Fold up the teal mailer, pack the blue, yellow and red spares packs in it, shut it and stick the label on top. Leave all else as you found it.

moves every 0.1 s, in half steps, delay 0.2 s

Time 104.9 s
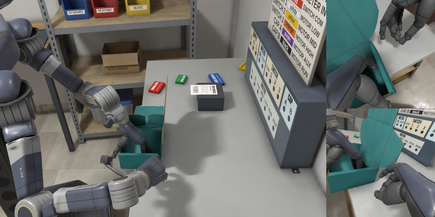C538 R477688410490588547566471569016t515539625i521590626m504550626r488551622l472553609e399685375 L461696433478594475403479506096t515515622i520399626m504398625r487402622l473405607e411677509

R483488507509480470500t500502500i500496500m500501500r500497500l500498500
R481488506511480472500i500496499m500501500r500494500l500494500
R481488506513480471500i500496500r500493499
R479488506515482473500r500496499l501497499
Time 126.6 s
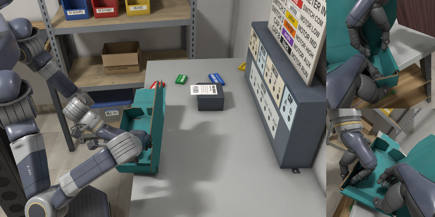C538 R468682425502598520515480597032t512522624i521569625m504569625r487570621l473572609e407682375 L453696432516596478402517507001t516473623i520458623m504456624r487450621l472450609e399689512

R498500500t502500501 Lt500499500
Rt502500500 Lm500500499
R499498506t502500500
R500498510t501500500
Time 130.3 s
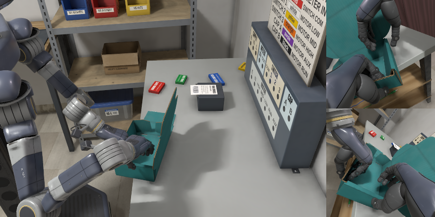C538 R468685419507598519534479592042t515519624i521575625m504575625r487576621l473577609e399687377 L453696432515596477402517507003t516475624i521458622m504456624r487450621l473450609e399689512

R499550504496500501500
R499528504
hold
hold
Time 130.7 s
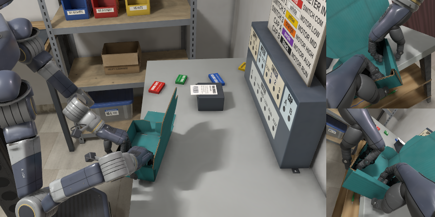C538 R469696420507598518534481592042t515519624i521575625m504575625r487576621l473577609e395691382 L453696432516596477402517507003t516475624i521458622m504456624r487450621l473450609e399689512

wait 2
R498500500496500501500t500505500i500496500m500496500r500496500l500496500
R498502498490500502500t500506500i500495500m500495500r500495500l500495500
R496502499491500504500t500506500i500495500m500495500r500495500l500495500
R496502499491500504500t500505500i500495500m500499500r500495500l500495500 Lt500502500i500499500
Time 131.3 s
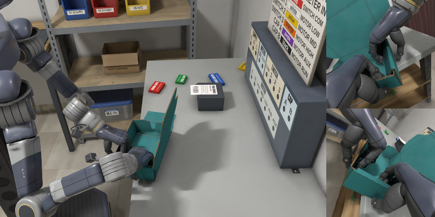C538 R469696419506598517534482592040t515519624i521574625m504574625r487575621l473577609e395691382 L453696432516596477402517507003t516475624i521458622m504456624r487450621l473450609e399689512

R498502500491500504500t500504500i500495500m500501500r500501500l500495500 Lt500503500i500499501m500499500
R498502500491500504500t500504500i500495500l500495500
R498502500492500501500t500504500i500499500l500495500 Li500496501m500496500l500498500
R498502502494500501500t500506498i500496499m500497499r500499500l500497500 Lt500499500i500497501
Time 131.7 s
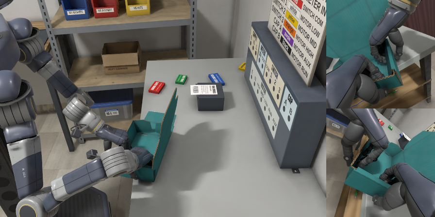C538 R468697419503600509535491593028t515527625i521568626m504572626r487571622l473569609e397689380 L453696432516596478402517507006t515477624i521457623m504456624r487450621l473450609e399689512

R498502502494500501500t502518494i500489497m500493498r500498500 Lt500504501i500493502m500495501r500499501l500498500
Rt503530487i500483494m500490497r500496499 Lt500492501
R496498501498500500500t503530487i499483494r500496499l500498500 Lt500491501
Rt502525489i499482493m500493498r500496499l500497499 Lt500488500
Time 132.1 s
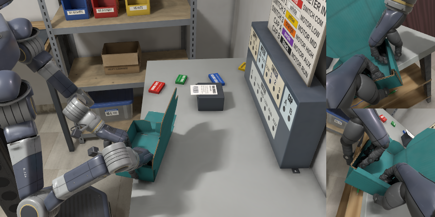C538 R468698418502600504535496594017t516534623i521564625m504567624r487571621l473566609e398688379 L453696432516596478402517507012t515479624i521452624m504451625r487449621l473448609e399689512

Rt502522490m500493498l500496499 Lt500494499r500503500l500503500
Ri500481493r500498500l501496499 Lt501490497i500503499m500502499r500504500l500499500
Rt503523490m500493498r500498500 Lt502485496i500506498m500503499l500501500
R498500502498500502500 Lt502482495i499506498m500504499r501503499
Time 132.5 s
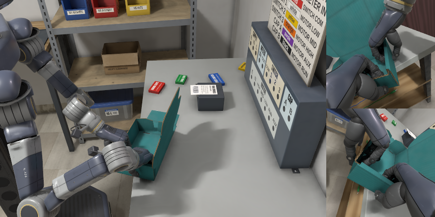C538 R468697418502600503535496594010t516538622i521563624m504564624r487566620l472564609e398688379 L453696432515596478402517507008t514472625i521450625m504450625r487450622l472447609e399689512

R496500503496500503500 Lt502482495i499505498m500503499r501504498l500501500
R496502503496500503500t502525489i498481493r500498500
R496502501494500501500 Ll501502499
R494500499494500501500
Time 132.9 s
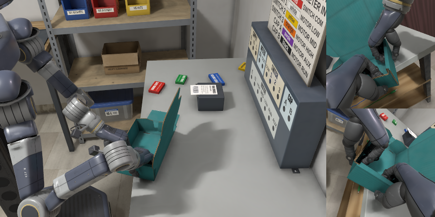C538 R468698418501600502535498594010t516538622i522562624m504564624r487565621l473564609e399687378 L453696432515596478402517508001t514470625i520456623m504453624r487451623l472446610e399689512

R494500499494500503500t502524489m501493498r501497499
R495502497494500503500 Lr501503498l500501500
R495502497 Ll499501500
R495502497496500501500
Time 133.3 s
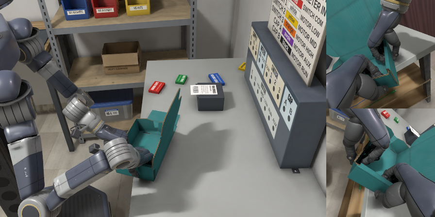C538 R468698418499600498535502594009t516538622i521562625m504563624r488564621l473563608e400687378 L453696432515596478402517508001t514470625i520456623m504453624r487451622l473447609e399689512

R495502497
Lr500503499l500502499
hold
hold
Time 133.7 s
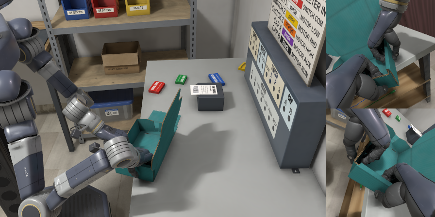C538 R468698417499600497535503594009t516538622i521562625m504563624r488564620l473562608e400686377 L453696432515596477402517508001t514470625i520456623m504453624r487450623l472446609e399689512

Lr501504498
Ll499502500
Rt501523490m500493497r500498500
hold
Ll500503499
hold
Rr500497499
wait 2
R495502497506500499500
R495502497513500496500
R495502495515502495500 Lr501503499
R497502494515502495500 Ll499502499
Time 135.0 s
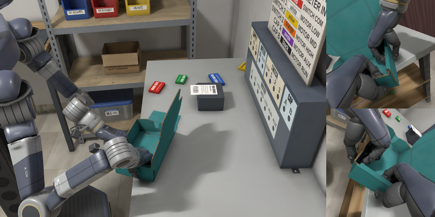C538 R468698417500600500535500594009t516538623i521562625m504563624r488563621l473562608e399688378 L453696432515596477402517508001t514471625i520456623m504453624r487450622l472446610e399689512

R497502496509500496500
Rt500522491l501498500
hold
hold
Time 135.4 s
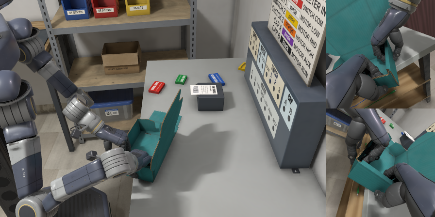C538 R468698417503600509535491593009t516539622i521562625m504563624r488563621l473563608e396689380 L453696432515596477402517508001t514470625i520456623m504453624r487450623l472446610e399689512

R498508500496502501500
R498514502491502504500
R498518502489500504500 Li501500500
R498524502487500504500
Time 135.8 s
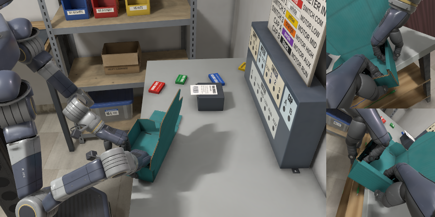C538 R468698417502600506535494593008t516539623i521562625m504563624r488563621l474563609e397689380 L453696432515596478402517508001t514470625i520456623m504453624r487450623l472445610e399689513

R498528502487500506500t503525487i499483494m500495499r500498500l499500500 Li500501500
R498530500487500506500
R498530500 Ll500503499
hold
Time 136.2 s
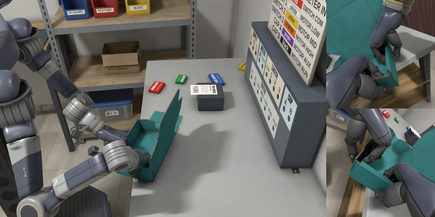C538 R467700417500600497535502594007t516540622i521561625m504563624r488563621l473562609e399688379 L453697432515596477402517508001t514470625i520457623m504453624r487450623l472445610e399689513

hold
R500528500
R500532500
R498530500 Lr501505498
L500494502
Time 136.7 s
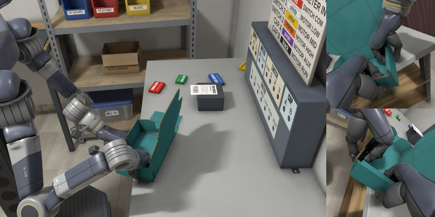C538 R468700417500600497535503594007t516539621i521561625m504562624r488563621l473562609e399688379 L453696432515596477402518508001t514470625i520457623m504453624r487450623l472445610e399689513

R500530500497500505500 Lt504483495
hold
R498530498
hold
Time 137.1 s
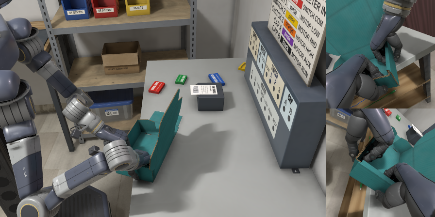C538 R468700417500600497535502594008t515539622i520561624m504562624r488563621l473562609e399688379 L453696432516596477402518508001t514470625i520457623m504453624r488450623l472445610e399689513

hold
R498522498
R498514500
R500510502496498503500 L501494504500496500500
R501508506 L501494506500494500500
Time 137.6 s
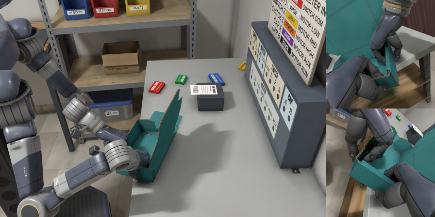C538 R468700417499600497535503594008t515539622i520561625m504562624r488563621l473562609e399688379 L453696432515596477402518508001t514470625i520457623m504453624r488450623l472445610e399689513

R504508511498494500500 L499496508500490500500
R505508517498488500500 L500496512500486500500
R508508523498484500500 L501496516500484500500
R509508527498484502500 L502498520502482500500
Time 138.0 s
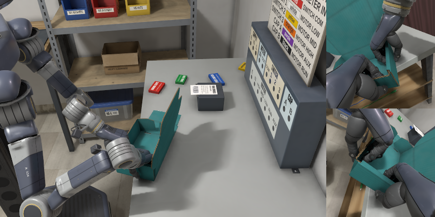C538 R469700419500600496530504595008t516539622i520561625m504562624r488563621l473562609e402687378 L453696433517596478402518502001t514470625i520457623m504453624r488450623l472445610e399689512

R510510531498482500500 L502498520500480500500
R512510530498482500500e528486497 L504498522500478500500
R512508530498482500500 L504496522500480502500
R510508531498482500500 L504496520500480500500
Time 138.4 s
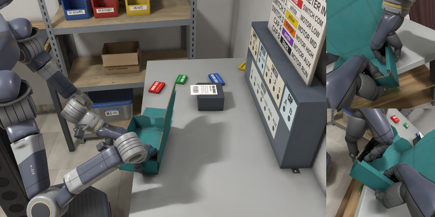C538 R471700425500600496519504598008t516539622i520561625m504562624r488563621l473562609e406685378 L454696437519596480402518491001t514470625i520457623m504453624r488450623l472445610e398689512

R509510527500484500500 L503498518502482500500
R506508523500486500500 L503498516502486500500
R505508517498492500500 L502496510500490500500
R502508512498494500500 L501496508500492500500
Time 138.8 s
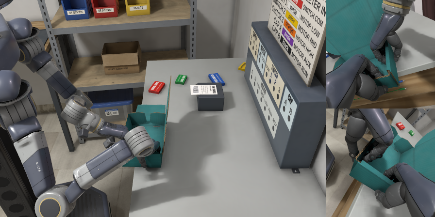C538 R474700431500600496505504600008t516539622i520561625m504562624r488563621l473562609e414681378 L455696441521596483404518478001t514470625i520457623m504453624r488450623l472445610e398689510

hold
L498496502r500505497
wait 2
L496496503t502491498m500501500r501503499l500502500
L495496505t501500500i500500501m500500501r501500500l501500500
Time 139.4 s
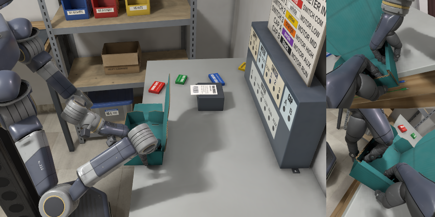C538 R474700432500600496503504600008t516539622i520561625m504562624r488563621l473562609e416681379 L456696441522596483405517476001t514470625i520457623m504453624r486450623l472445610e398689510

L491494506t500502500i500498500m500498500r500499500l500498500
L489490504t500503500i500497500m500497499r500497500l500498500
L487478504498506500500t500504500i500495501m500495500r500496500l500498500
R498508500 L484462503495514497500t500505500i500487501m500489500r501495498l499490499
L486448502493520495500t501500500i501481500m500488501r501491499
